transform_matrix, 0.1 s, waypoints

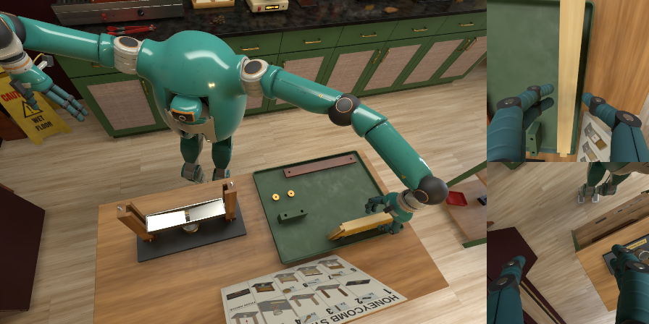R 344 -305 1207, 0 0 -100, 0 100 0, 126, tips 0 -75 146, 12 74 147, -12 74 147. L 391 722 998, -2 -2 -100, 90 44 -3, 42, tips 0 30 145, 12 -29 147, -12 -29 147. Base. Camera 732 289 1742, -53 -5 -85, -18 98 6
right matrix: -1.000 0.000 -0.003 0.344 0.000 1.000 0.001 -0.305 0.003 0.001 -1.000 1.207; gripper: 0.126; thumb: 0.000 -0.075 0.146; index: 0.012 0.074 0.147; middle: -0.012 0.074 0.147
left matrix: -0.441 0.897 -0.023 0.391 0.897 0.441 -0.022 0.722 -0.010 -0.030 -1.000 0.998; gripper: 0.042; thumb: 0.000 0.030 0.145; index: 0.012 -0.029 0.147; middle: -0.012 -0.029 0.147
base: 0.000 0.000 0.000

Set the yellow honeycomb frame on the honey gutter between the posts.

right matrix: -1.000 0.000 0.000 0.344 0.000 1.000 0.000 -0.306 0.000 0.000 -1.000 1.207
left matrix: -0.450 0.893 -0.022 0.391 0.893 0.450 -0.021 0.722 -0.009 -0.030 -1.000 0.995; index: 0.012 -0.030 0.146; middle: -0.012 -0.030 0.146
base: -0.001 0.000 0.000
